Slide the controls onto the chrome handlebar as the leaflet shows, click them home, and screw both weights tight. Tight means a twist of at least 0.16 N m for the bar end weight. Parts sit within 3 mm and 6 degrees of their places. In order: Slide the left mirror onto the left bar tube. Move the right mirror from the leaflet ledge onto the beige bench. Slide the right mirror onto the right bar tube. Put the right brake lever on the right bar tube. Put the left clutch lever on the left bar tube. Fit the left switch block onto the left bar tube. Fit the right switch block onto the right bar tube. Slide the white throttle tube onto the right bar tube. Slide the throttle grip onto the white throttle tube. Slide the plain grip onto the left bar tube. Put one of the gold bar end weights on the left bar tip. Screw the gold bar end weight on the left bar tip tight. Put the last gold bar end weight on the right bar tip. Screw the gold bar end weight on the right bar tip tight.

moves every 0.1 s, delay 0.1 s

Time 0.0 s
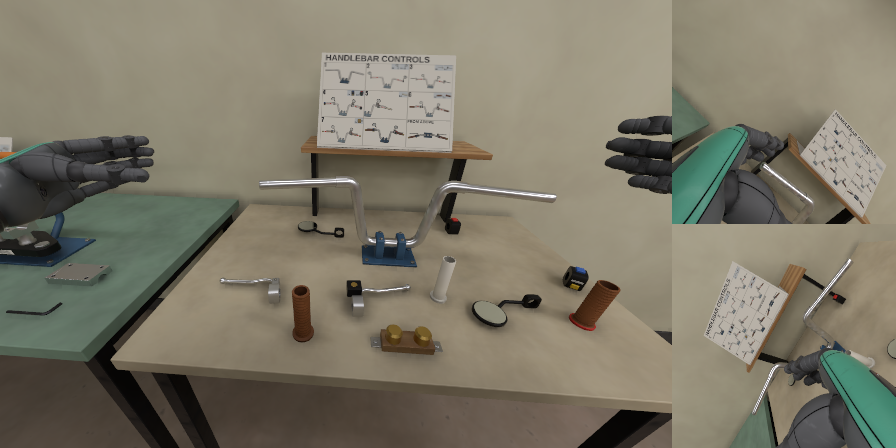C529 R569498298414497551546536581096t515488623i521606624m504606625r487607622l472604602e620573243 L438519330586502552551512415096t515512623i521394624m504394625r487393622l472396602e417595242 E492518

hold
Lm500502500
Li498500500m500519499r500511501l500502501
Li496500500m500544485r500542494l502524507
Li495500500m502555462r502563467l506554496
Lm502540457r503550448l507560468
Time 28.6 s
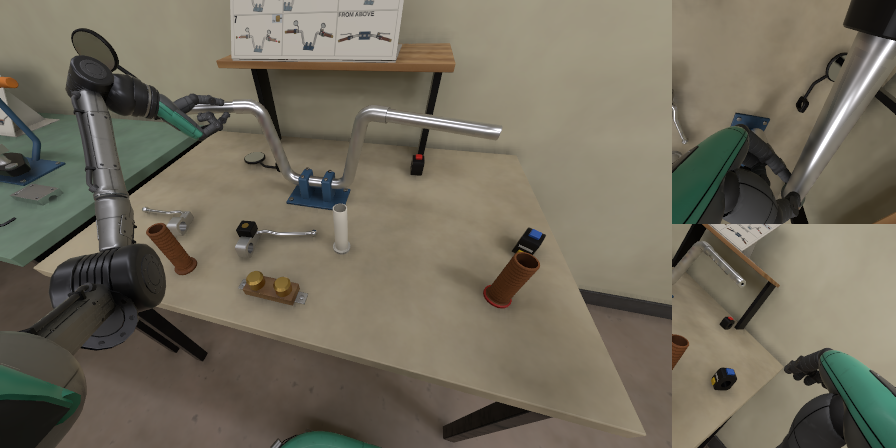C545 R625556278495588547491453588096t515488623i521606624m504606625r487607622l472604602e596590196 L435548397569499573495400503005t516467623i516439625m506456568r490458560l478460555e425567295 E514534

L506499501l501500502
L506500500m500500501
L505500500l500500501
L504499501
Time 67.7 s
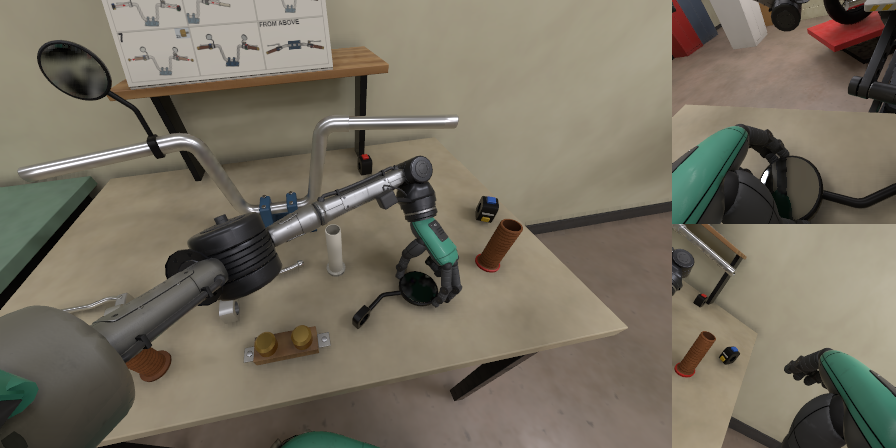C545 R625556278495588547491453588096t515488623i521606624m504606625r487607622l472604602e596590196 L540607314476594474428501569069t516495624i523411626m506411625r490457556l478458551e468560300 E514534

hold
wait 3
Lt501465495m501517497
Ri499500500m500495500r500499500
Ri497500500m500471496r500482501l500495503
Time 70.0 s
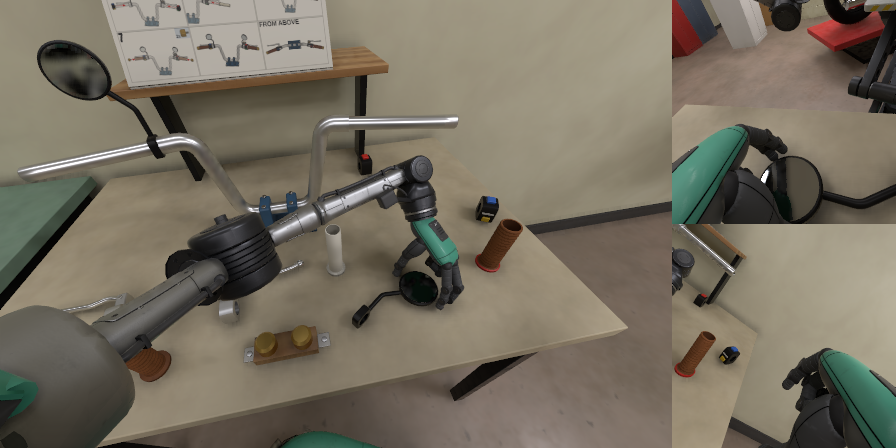C545 R625556278495588547492453588043t515506624i515584626m506543575r490540566l479539560e596590196 L540607314476594474428500569090t515505624i524400625m507402625r490459558l478460553e468560300 E514534

Rt500505500i500497500r500501500 Ll500500502
Rt500501500i500506500r500500501 Lr500500502l501500502
Ri500503500 L500498500r500500502l501500502
R496501500501496498500m500499500 L502487501r500500502
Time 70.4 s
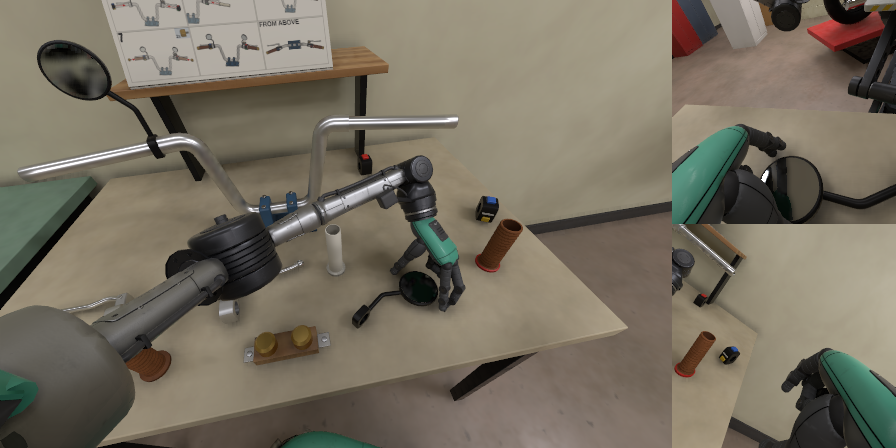C545 R625556278495588547492453588037t515510624i515581625m506544575r490540566l479539559e596590196 L540607314476593474428500569096t515509624i524397625m507397625r490459563l478461556e468560300 E514534

R490502501503491496500 L504473504r500500502l500500502
R480506502504486494500 L504458506501499500500r500500502
R469509503505482493500 L501448508501498500500l500500502e497473511
R459511504506480492500 L487444508501494499500r500501501e476475514
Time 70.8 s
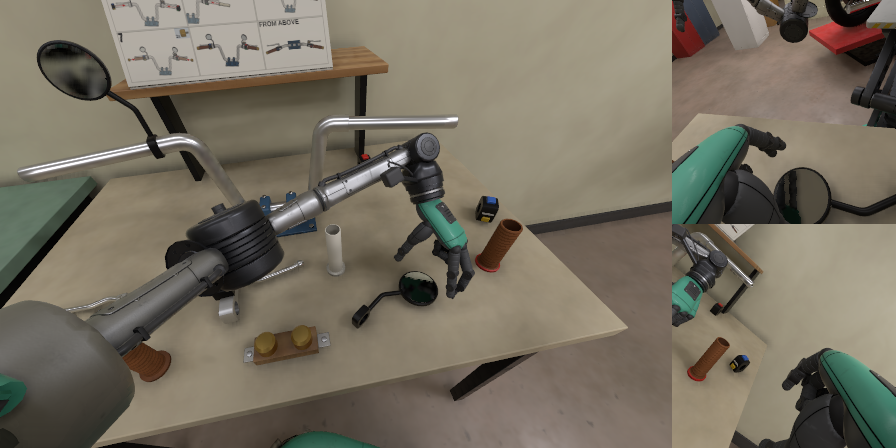C545 R617559279493586550472450582038t515510624i515583625m506543575r490540566l479539559e593592196 L541592316476594475427500568096t515510624i524397625m507397625r490459566l478461559e468553303 E514534

R453512505507479492500 L470446508502489497500e451478516
R450513505507478492500 L455452508503483496500e432486511
R451513505507478491500 L449457507504479496500e427491503
R454513504506478491500 L448465507504477496500
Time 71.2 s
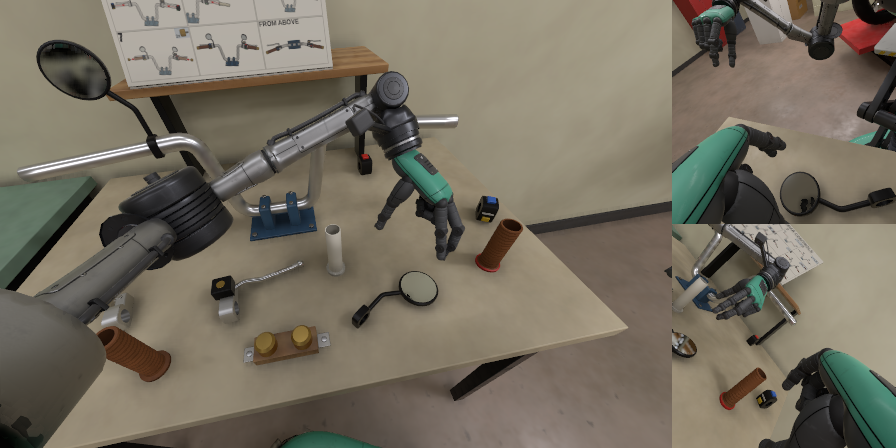C545 R598564282488582556443448564038t515510624i515583625m506543575r490540566l479539559e585596195 L527571320487596475414501551096t515510624i524397625m507397625r490460566l478461559e444547307 E514534

R456512504506478492500 L448471507505476495500
R458511504506478492500 L450478508505475495500
R461510504507478492500e496503505 L452482508505475496500
R462510504507478491500e499502507 L455486507505475496500
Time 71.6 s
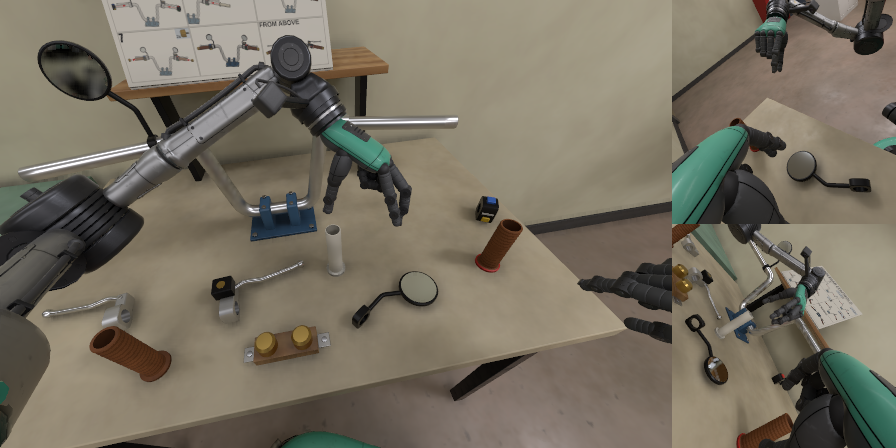C545 R582569283481580557423452542038t515510624i515583625m506543575r490540566l479539559e582597195 L509562323500598480403504523096t515510624i524397625m507397625r490460566l478461560e423546303 E514534

R463509504507478491500e502501508 L457488507505475496500
R464507503506478491500e506499509 L459491507506475495500
R465506503506478492500e508498512 L460492507507475495500
R464505503507478492500e509498515 L461494507507475495500
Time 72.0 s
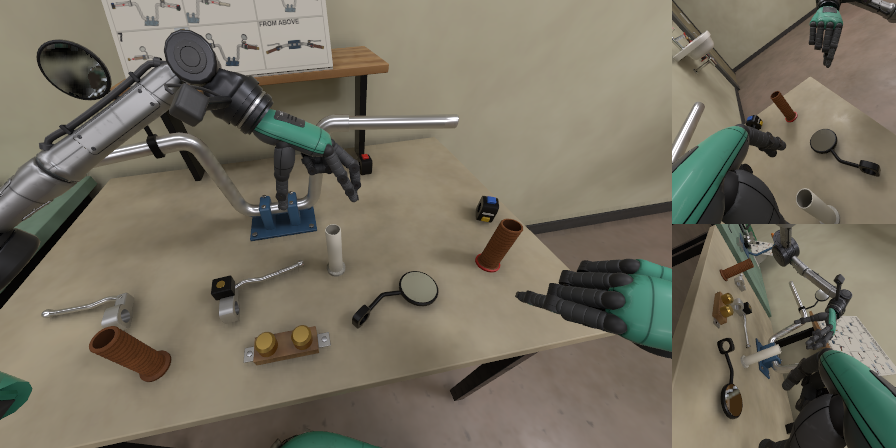C545 R566572285473577558409460511038t515510624i515583625m506543575r490540566l479539559e582598197 L492558326512599491401511488096t515510624i524397625m507397625r490460566l478461560e400543289 E514534

R463504502507478492500e509498517 L461495508507476495500
R462502502507478491500e510498521 L462496508507476494500
R461500502507478491500e510497526 L462496508508476494500
R458500501506478492500e508497530 L461498508508476494500
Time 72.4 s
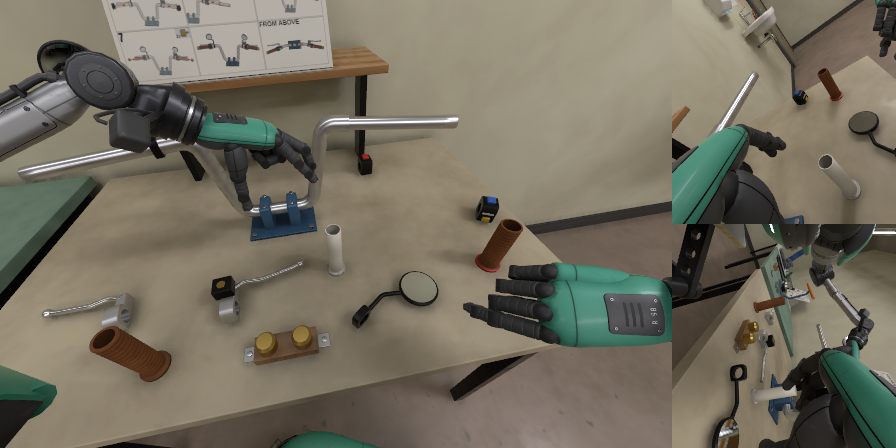C545 R551574286465576555406473478038t515510624i515583625m506543575r490540566l479539559e586597204 L476555330520598507413521456096t515510624i524397625m507397625r490460566l478461560e383533268 E514534

R457500502506478492500e505496533 L459498509508477493500
R455503503507478492500e501496536 L456498510509477492500
R455507505507479492500e496497536 L454498509509477492500
R457516507506480492500e491498532 L451500505508480492500
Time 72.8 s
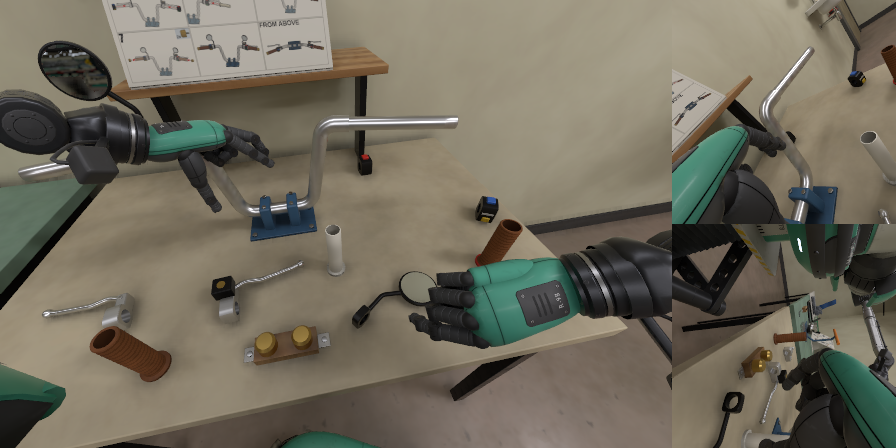C545 R532575287458576550415487448038t515510624i515583625m506543575r490540566l479539559e589595218 L459554335524593526434536434096t515510624i524397625m507397625r490460566l478461560e377517244 E514534

R462523510506482493500e489499525 L451502500507484493500
R472526510504487495500 L460505491505491496500
R482523508503491497500 L474507484502497498500
R492514505 L487504487
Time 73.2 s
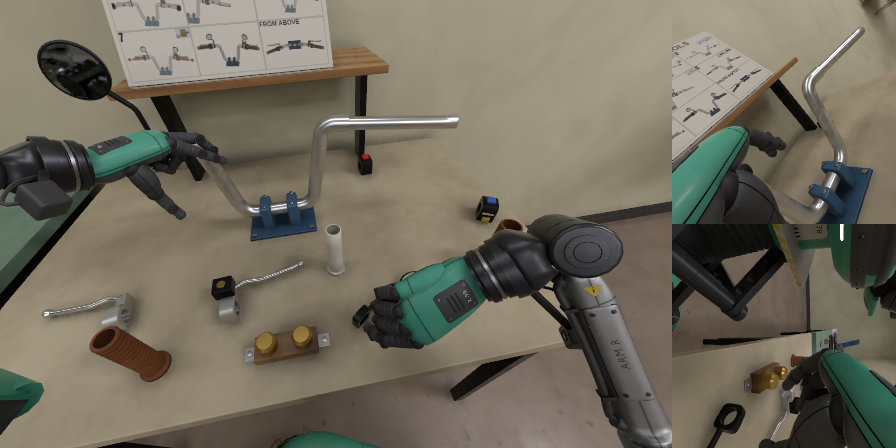C545 R518585291454577545429499430038t515510624i515583625m506543575r490540566l479539559e585594229 L441555334526588539451547426096t515510624i524397625m507397625r490460566l478461560e379511225 E514534

L496502494
R500501501
hold
R499501500
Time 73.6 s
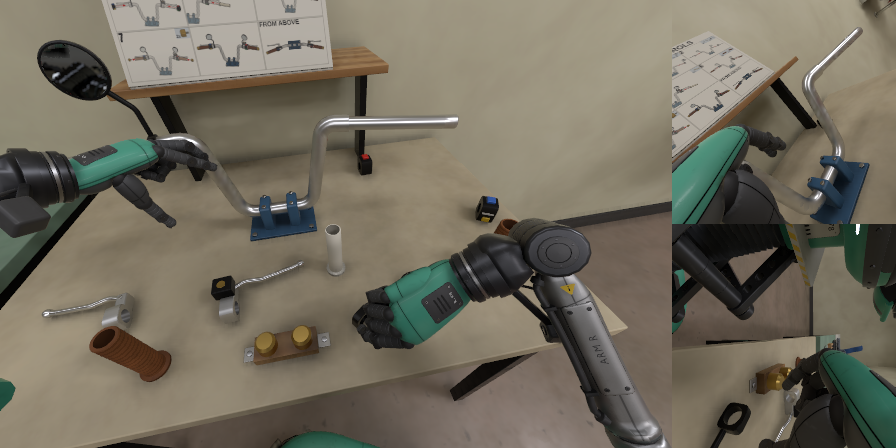C545 R517587292454577545430500428038t515510624i515583625m506543575r490540566l479539559e584595229 L439556331526588539451547426096t515510624i524397625m507397625r490460566l478461560e379515219 E514534

R497510504
R493522508
R490531511500501499500
R489533512
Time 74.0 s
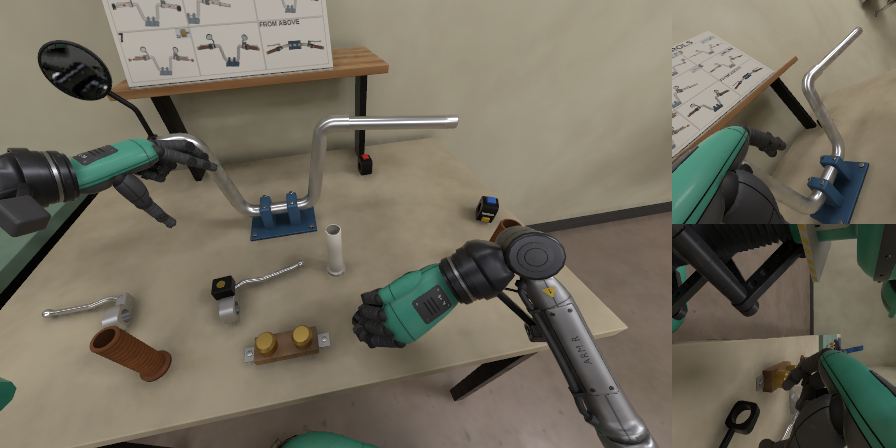C545 R515593294454577545430500428038t515510624i515583625m506543575r490540566l479539559e584595228 L439556331526588539451547426096t515510624i524397625m507397625r490460566l478461560e379515220 E514534

R491529511500501500500
R493523509500501500500e492504497
R496513505
hold
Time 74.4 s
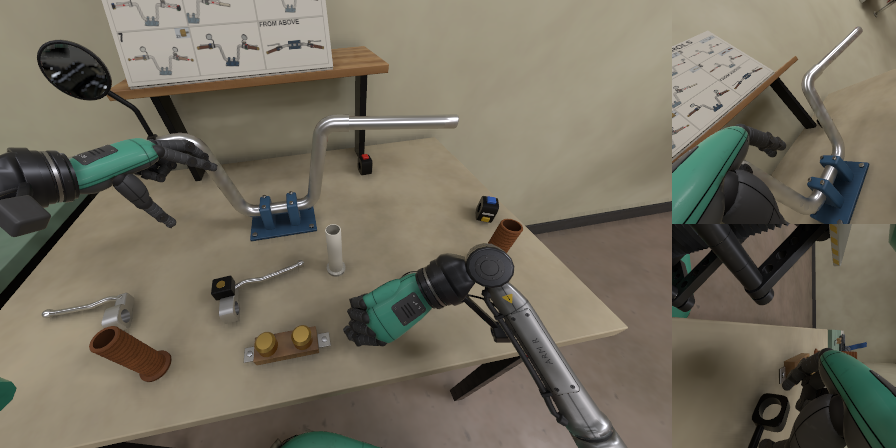C545 R512605298455577545429500429038t515510624i515583625m506543575r490540566l479539559e581597227 L439556331526588539451547426096t515510624i524397625m507397625r490460566l478461560e379515220 E514534

hold
Rt501502500i500498500
Rt501505500i500495500
hold
Ri500495500
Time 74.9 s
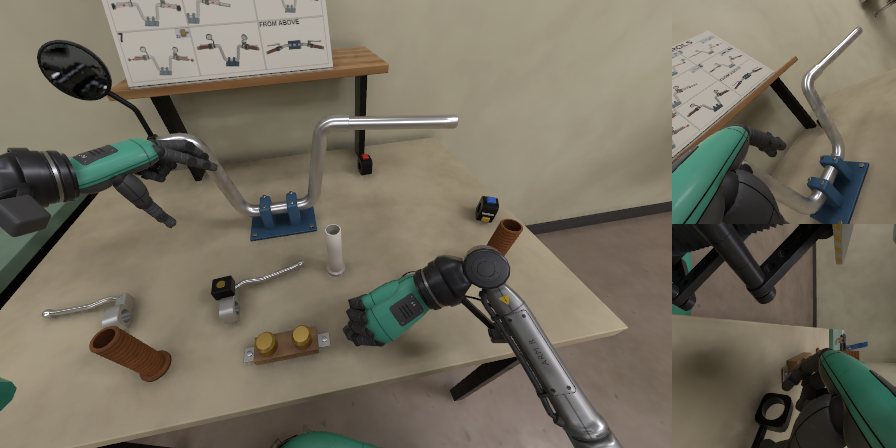C545 R512605298455577545429500429036t514511624i515581625m506543575r490540566l479539559e580597227 L439556331526588539451547426096t515510624i524397625m507397625r490460566l478461560e379515220 E514534

Rt501504500i500495500
Rt501504500i500495500
Rt501504500i500495500
Rt501505500i500495500
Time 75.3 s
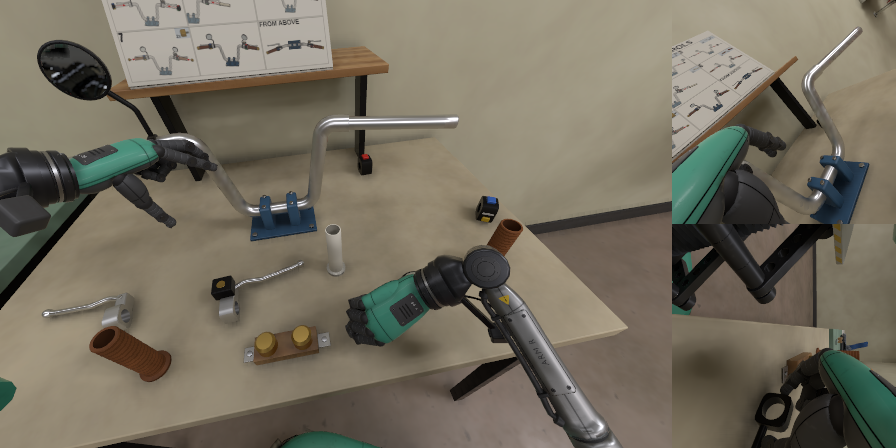C545 R512605298455577545429500429028t514515624i515574626m506543574r490540566l479539559e580597227 L439556331526588539451547426096t515510624i524397625m507397625r490460566l478461560e379515220 E514534

Ri500495500
Rt501505500i500495500
Rt501505500i500499500
Rt501505500
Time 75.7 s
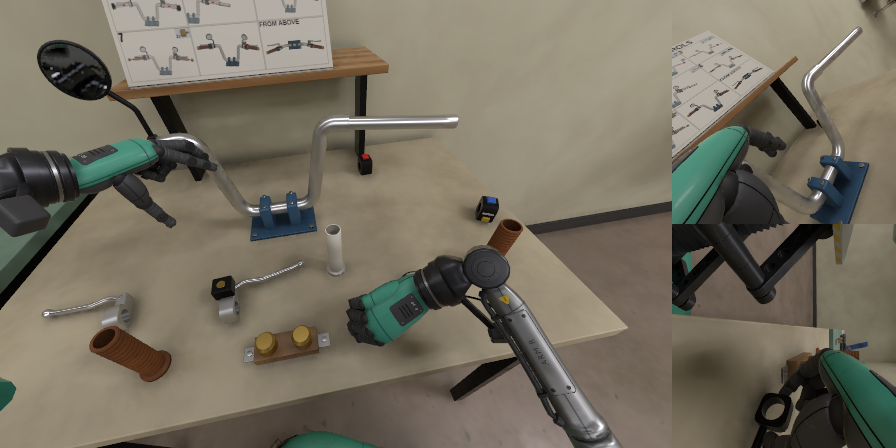C545 R512605298455577545429500429023t514519624i515570626m506543574r490540566l479539559e580597227 L439556331526588539451547426096t515510624i524397625m507397625r490460566l478461560e379515220 E514534

Rt501505500
Rt501505499i500494499
Rt502516496i502481495m500500498r500500498l500500498
Rt503528492i504470490m500500497r500500497l501500497
Rt503525493i504474491m500500497r500500497
Rt502516496i502483495m500500497r500500497l501501497
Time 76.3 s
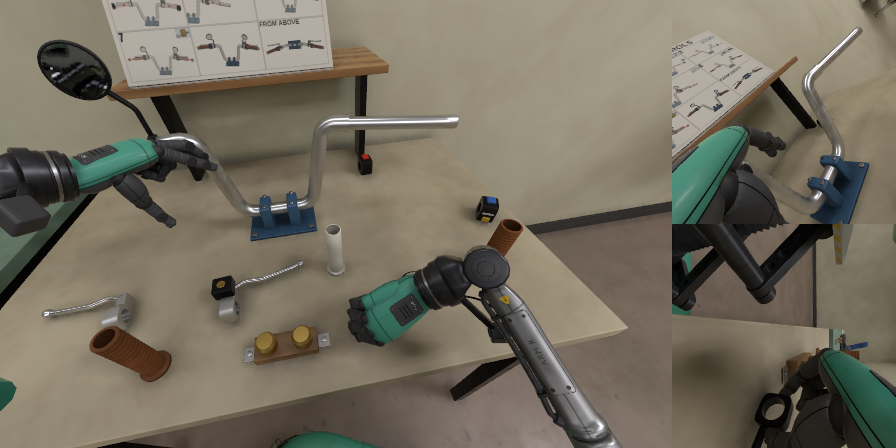C545 R512605298455577545429500429018t514522624i515568625m506543572r490540564l479539557e580597227 L439556331526588539451547426096t515510624i524397625m507397625r490460566l478461560e379515220 E514534

Rt502514497i502485496m500500497r500500497
Rm500500497r500500497l500500498
Ri502485496m500500497r500500497l500500498
R500498500
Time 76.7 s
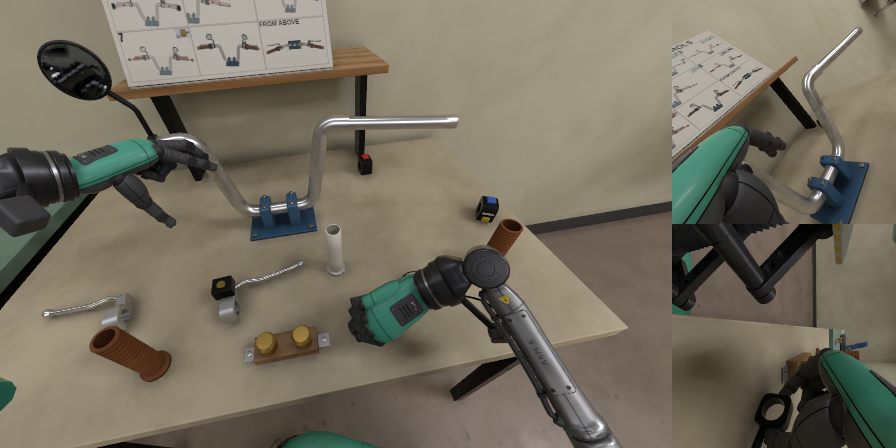C545 R512605298455577545429500429019t514522624i515568625m506543568r490540560l479540554e580597227 L439556331526588539451547426096t515510624i524397625m507397625r490460566l478461560e379515220 E514534

R500487500m500500497r500501497l500501498
R501472499501500499500
R505456500506498497500t501515497m500500497
R512447502512496495500t499517496i502484495m500501498r500501499l500501499
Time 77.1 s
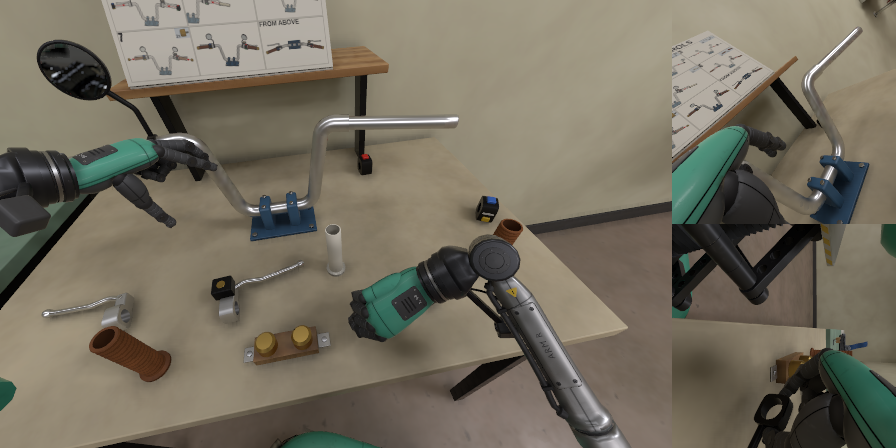C545 R512598298456577546429502429019t517521624i515568625m506543565r490541557l478541552e581596229 L439556331526588539451547426096t515510624i524397625m507397625r490460566l478461560e379515219 E514534

R526454511518495491500t498520495i503481494e514485522
R538468521522495489500t498524494i504478493m500502499r499501499e526480516
R544480528524494488500t499527492i504475491r499501499e537475509
R545487531524493488500t499530490i505472489e536477503
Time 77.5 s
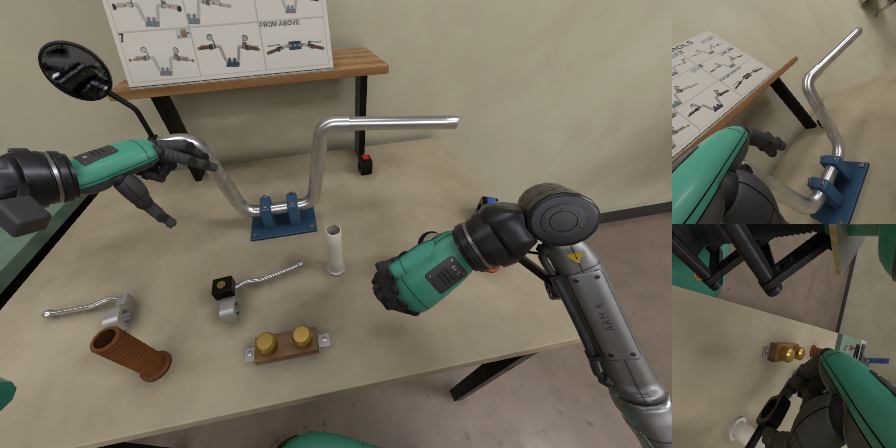C545 R524581305461568562436529429020t516522624i515568625m506545563r490542557l478541551e587590238 L439556331526588539451547426096t515510624i524397625m507397625r490460566l478461560e379515220 E514534

R542489532524493487500t500533489i506469488r500501499
R537488530524493487500
R533485529524493487500i506469487
R532484529524492488500t499532489
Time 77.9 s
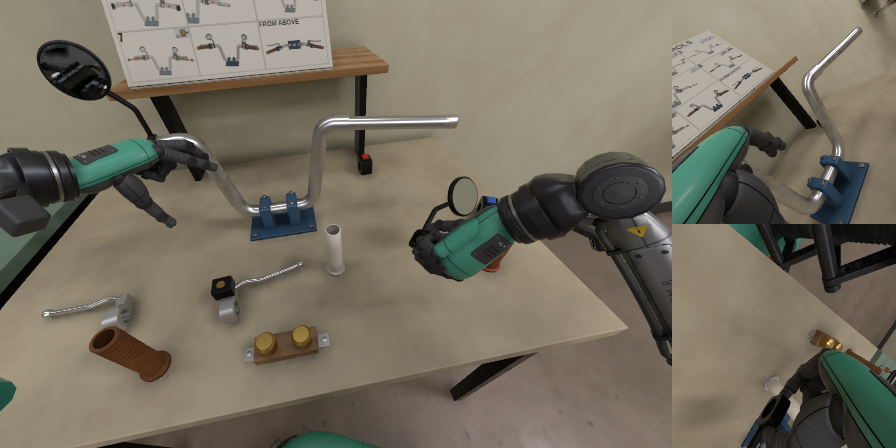C545 R541575318464551578452562438020t516522624i514568625m506545563r490543556l478542551e599582238 L439556331526588539451547426096t515510624i524397625m507397625r490460566l478461560e379515219 E514534

R533482532523491488500
R535480534523490488500
R538477539523490488500
R540475542522490488500e506487508
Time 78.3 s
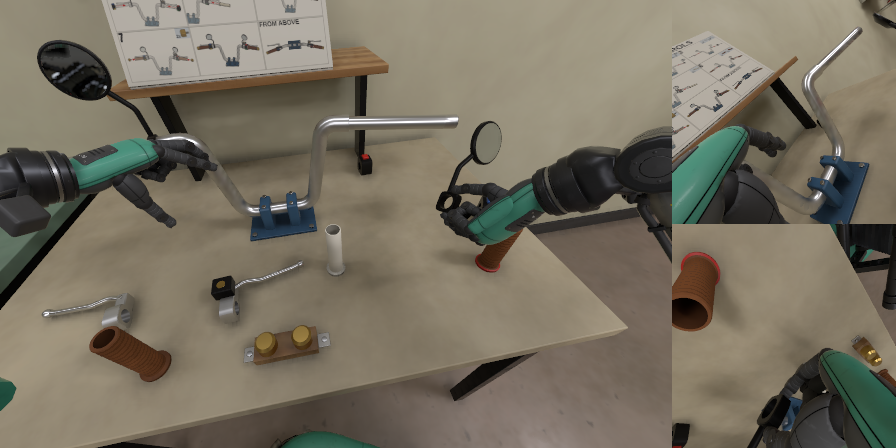C545 R554566332459530586471585457019t515522624i515568625m506545563r490543556l478542551e605576238 L439556331526588539451547426096t515510624i524397625m507397625r490460566l478461560e379515219 E514534

R540474545521490489500e503487514
R538474547521490490500e500486518
R527474549521490490500
R512475547520491491500
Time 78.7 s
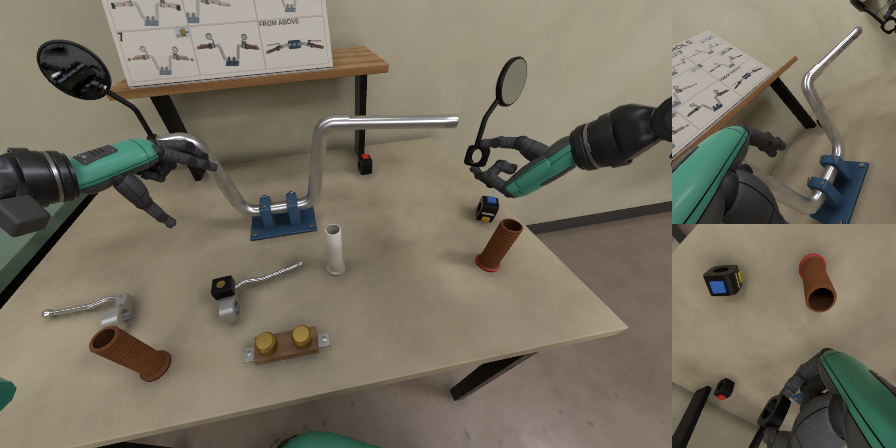C545 R570555350449511585490598481019t515522624i515568625m506545563r490543556l478542551e607570244 L439556331526588539451547426096t515510624i524397625m507397625r490460566l478461560e379515219 E514534

R493482535515493493500
R479489521510496495500
R481495509
R491498502503500499500
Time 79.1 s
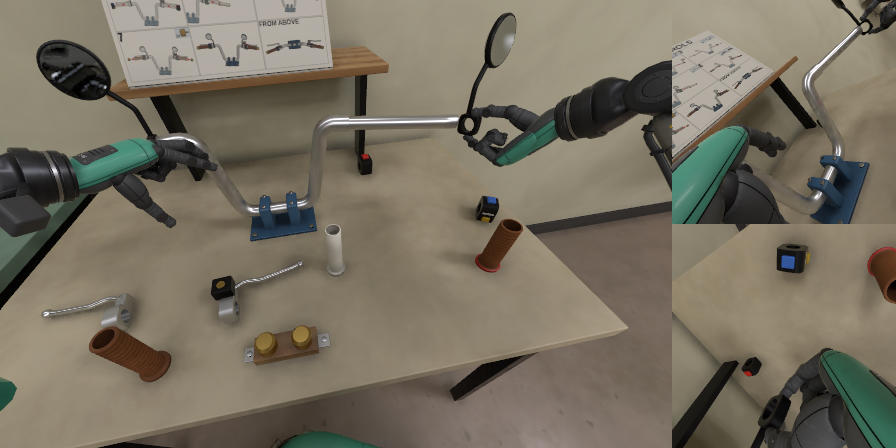C545 R567548363442501581500600499019t514522624i515568625m506545563r490543556l478542551e603566252 L439556331526588539451547426096t515510624i524397625m507397625r490460566l478461560e379514219 E514534

R497499500501500500500
R499500500
hold
hold
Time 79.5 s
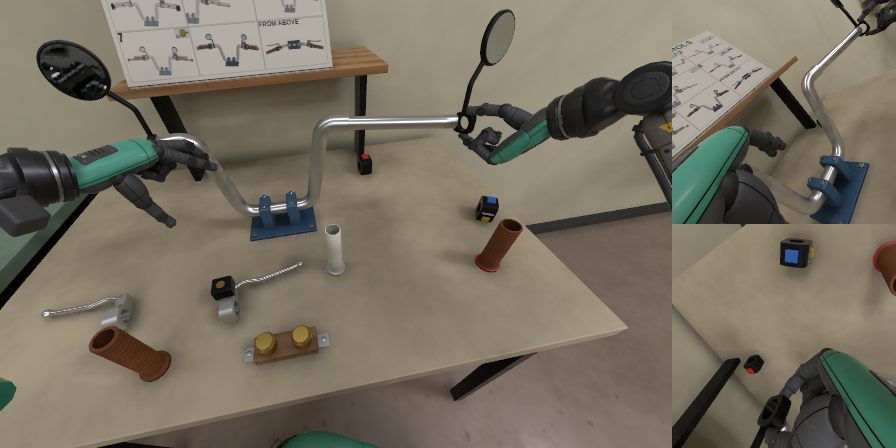C545 R566548364442500582500600500019t513522624i515568625m506545563r490543556l478542551e602566253 L439556331526588539451547426096t515510624i524397625m507397625r490460566l478461560e379515219 E514534

hold
R499499499
hold
R498499499
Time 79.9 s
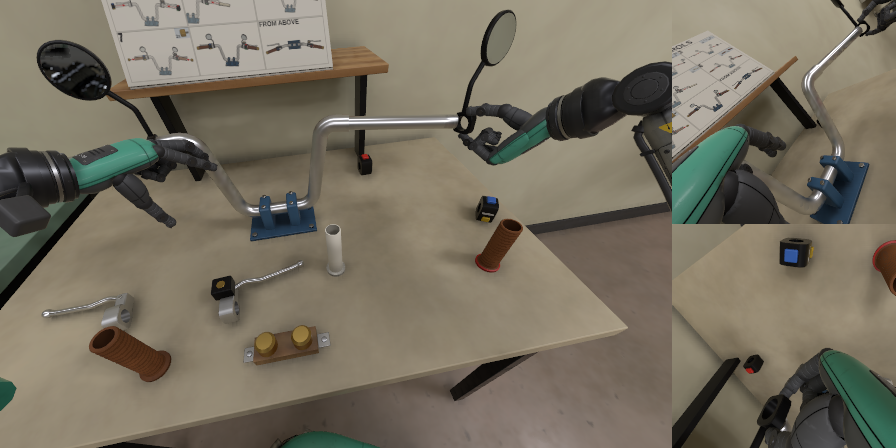C545 R566548363442500582500600500019t513522624i515568625m506545563r490543556l478542551e602566253 L439556331526588539451547426096t515510624i524397625m507397625r490460566l478461560e379515219 E514534

hold
hold
hold
R498500499502506500500
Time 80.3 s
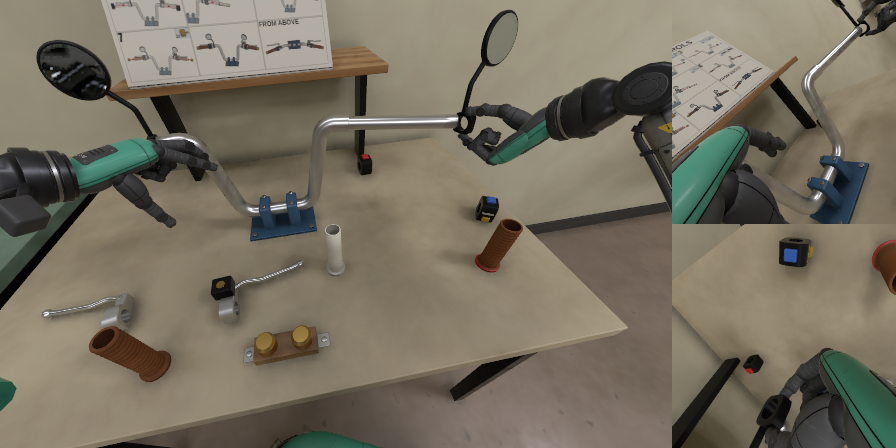C545 R566548363442500582500600500019t513522624i515568625m506545563r490543556l478542551e602566253 L439556331526588539451547426096t515510624i524397625m507397625r490460566l478461560e379515219 E514534

R496500498503512499500
R495499497504515499500
R495498497504516499500
R495499497504517499500
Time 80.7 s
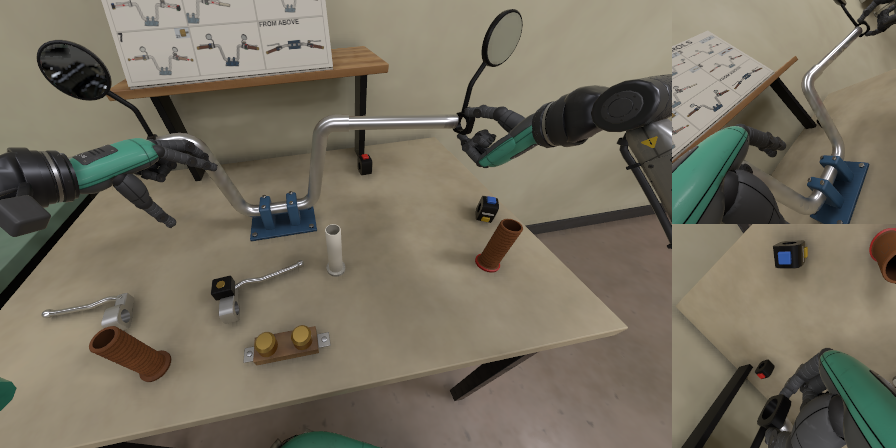C545 R565548363456498590502600503019t513522624i515568625m506545563r490543556l478542551e602568251 L439556331526588539451547426096t515510624i524397625m507397625r490460566l478461560e379515220 E514534

R495499497504516499500
R495499498505516500500
R495499498504516500500
R496499498504516499500e486509505
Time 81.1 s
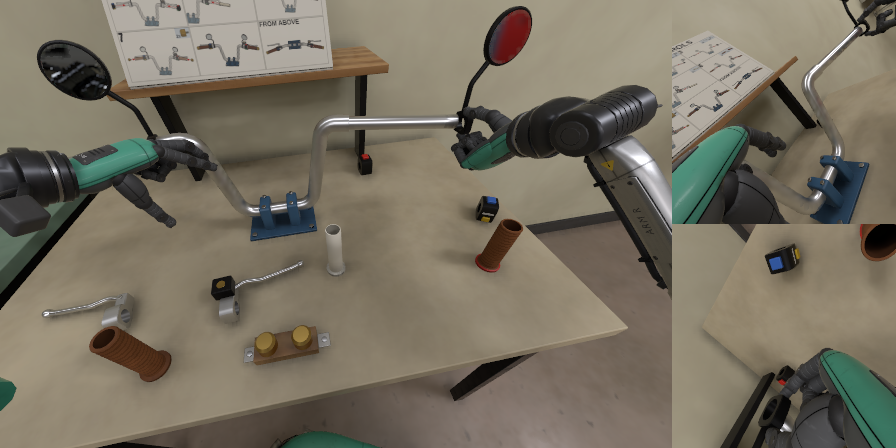C545 R564548363478492597504600509019t513522624i515568625m506545563r490543556l478542551e600571250 L439556331526588539451547426096t515510624i524397625m507397625r490460566l478461560e379515220 E514534

R496499499503514499500
R498500499502509500500
hold
hold
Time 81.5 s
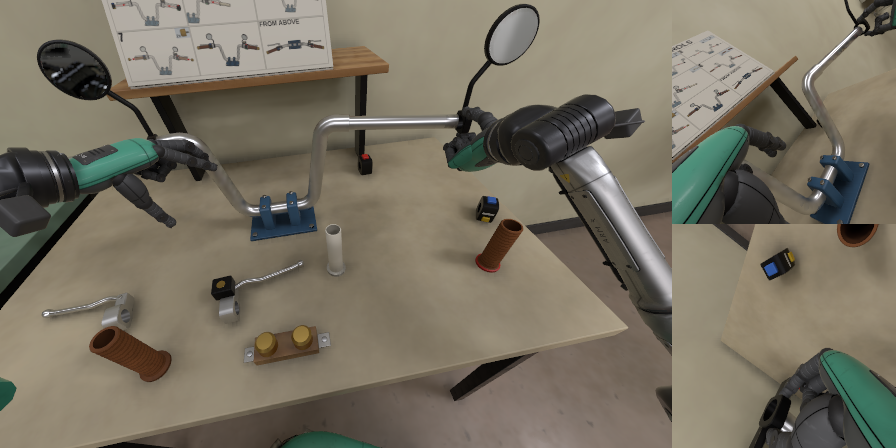C545 R564548362494489599506599511019t512523624i515568625m506545563r490543556l478542551e596574252 L439556331526588539451547426096t515510624i524397625m507397625r490460566l478461560e379514219 E514534

hold
hold
hold
R500499500
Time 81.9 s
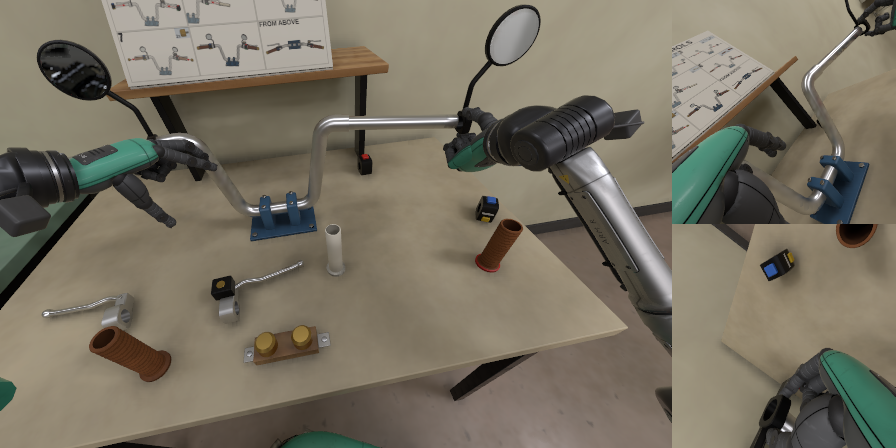C545 R564548362494489599506599511019t512523624i515568625m506545563r490543556l478542551e596574252 L439556331526588539451547426096t515510624i524397625m507397625r490460566l478461560e379515219 E514534

hold
hold
R500499500501504501500
R499498500501508503500e498497505
R498499499500509504500
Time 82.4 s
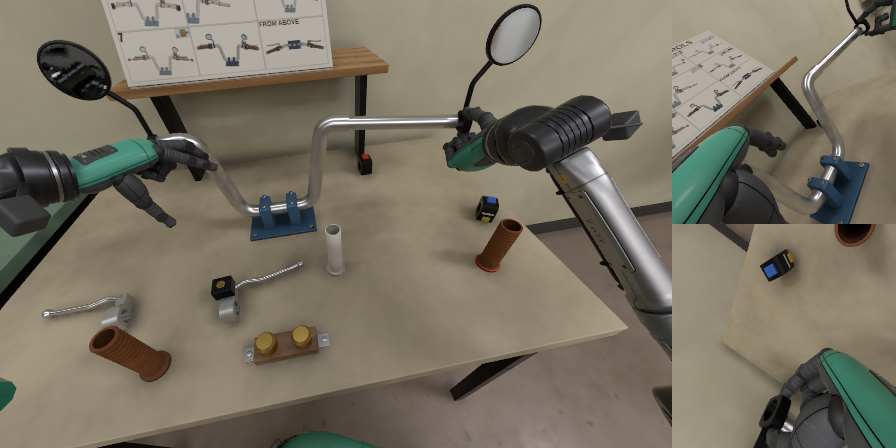C545 R564548362498489599506599512019t512523624i515568625m506545563r490543556l478542551e595574253 L439556331526588539451547426096t515510624i524397625m507397625r490460566l478461560e379515220 E514534

R499498499500508503500e500494506
R500499499500505502500
R500499500
R500500500500501500500
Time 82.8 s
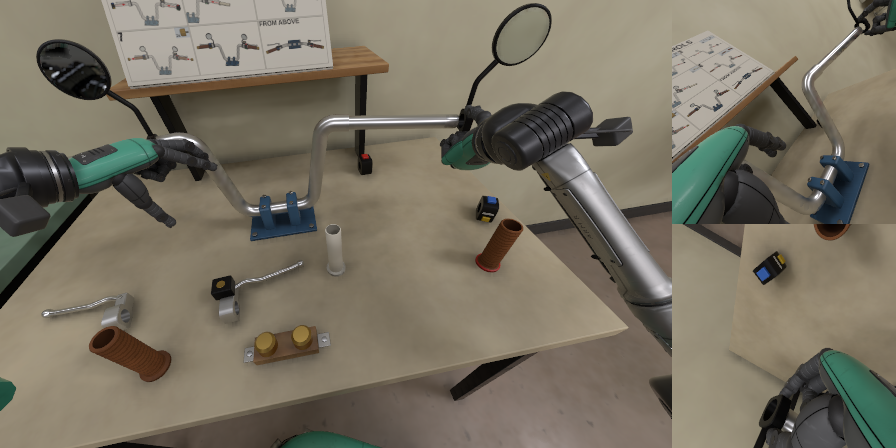C545 R564547362508488599503599511019t512523624i515568625m506545563r490543556l478542551e595572255 L439556331526588539451547426096t515510624i524397625m507397625r490460566l478461560e379515219 E514534

hold
hold
hold
R498500500e503497500
